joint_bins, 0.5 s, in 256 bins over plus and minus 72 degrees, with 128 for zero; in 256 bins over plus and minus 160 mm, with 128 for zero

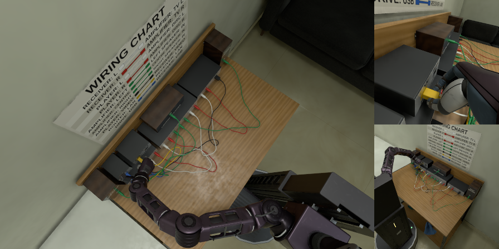R joints 113 38 120 67 -5 47 -43, 216 -706 122, 0 -50 -87, -100 0 0, 4, tips 12 27 104, 13 50 105, 5 37 61, -8 34 54, -18 33 49. Torso joints 559. Base. Camera 162 -468 1240, -19 -15 -97, -61 79 0

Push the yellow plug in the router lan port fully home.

126 131 130 122 128 131 128 0 129 133 125 130 123 124 128 128 125 128 128 126 128 128 126 128 128 128 128
